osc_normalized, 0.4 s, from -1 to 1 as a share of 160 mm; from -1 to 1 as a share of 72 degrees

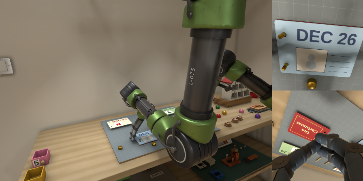R 403 -90 158, 35 14 -93, -58 81 -10, 0, tips 0 -4 144, 12 5 146, -12 5 146. L 466 189 26, 0 0 -100, 0 -100 0, 126, tips 0 82 141, 12 -81 142, -12 -81 142. Base. Camera -150 474 415, 90 -35 -24, -38 -92 -7

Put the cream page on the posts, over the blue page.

[0.000, 0.000, 0.000, 0.000, 0.000, 0.000, 1.00, 0.000, 0.000, 0.000, 0.000, 0.000, 0.000, 0.000, 0.000, 0.000, 0.292, 0.119, 0.171, 0.000, -0.110, 0.000, -1.00, 0.000, 0.000, 0.000, 0.000, 0.000, 0.000, 0.000, 0.000, 0.000, 0.000, 0.000, 0.000]
